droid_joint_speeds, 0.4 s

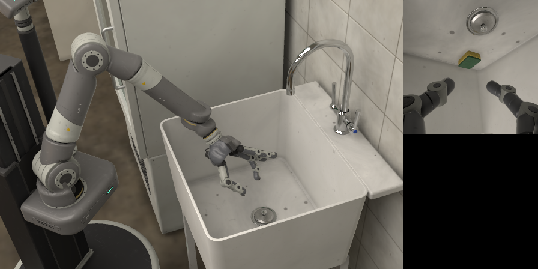R joints -65 24 -23 118 -76 33 24, 576 299 741, 69 -11 -72, 25 96 9, 52, tips 0 -38 176, 30 122 159, 0 37 178, -30 122 159. Torso joints 492. Camera 1092 -853 2045, -38 65 -65, 89 45 -7

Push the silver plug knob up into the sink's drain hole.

[-0.01, 0.00, 0.00, 0.00, 0.00, 0.00, 0.01, 0.66, 0.000, 0.000, 0.000, 0.000, 0.000, 0.000, 0.000, 0.000, 0.000, 0.000, 0.000, 0.000, 0.000]
